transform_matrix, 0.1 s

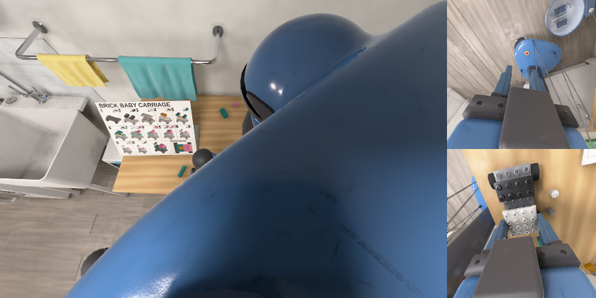R 244 -163 65, 0 0 -100, 57 -82 0, 63. L 264 235 91, 0 0 -100, 0 -100 0, 40. Base. Head -53 66. Camera 64 -47 826, 24 -33 -91, -80 -60 0
right matrix: 0.821 0.571 0.004 0.244 0.571 -0.821 -0.001 -0.163 0.003 0.003 -1.000 0.065; gripper: 0.063
left matrix: 1.000 0.002 0.001 0.264 0.002 -1.000 0.000 0.235 0.001 0.000 -1.000 0.091; gripper: 0.040
base: 0.000 0.000 0.000
head: -0.930 1.150

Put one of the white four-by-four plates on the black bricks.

right matrix: 0.821 0.571 -0.003 0.244 0.571 -0.821 0.000 -0.164 -0.002 -0.002 -1.000 0.052; gripper: 0.053
left matrix: 1.000 0.002 0.000 0.265 0.002 -1.000 0.001 0.234 0.000 -0.001 -1.000 0.091
